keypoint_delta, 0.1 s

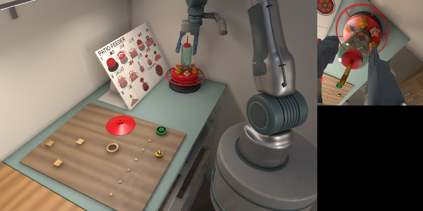R 159 503 1081, 1 100 -2, 99 -1 -14, 64. Base. Camera 694, -1 61 79, 100 1 0

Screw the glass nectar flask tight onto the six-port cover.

R498500503501500492502500514 B500500500
